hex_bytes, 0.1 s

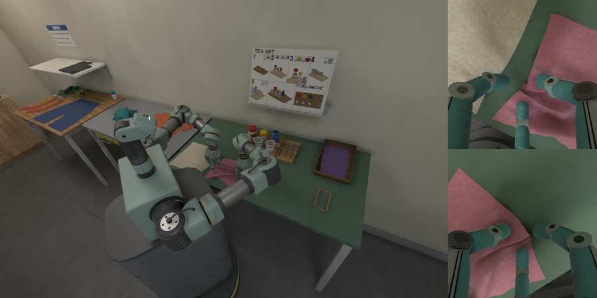R 22 868 734, 6 100 -8, -22 -6 -97, 33, tips 0 -26 146, 21 12 146, -21 12 146. L -172 863 847, -14 99 8, 89 9 44, 38, tips 0 27 147, 23 -14 146, -24 -13 146. Base. Camera 892, -8 66 75, 99 13 0

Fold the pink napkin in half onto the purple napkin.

7F37FD80A80B805805CED8007C081D88984882F78684483A800800800800800800BA4800800800800800800800800800800800800
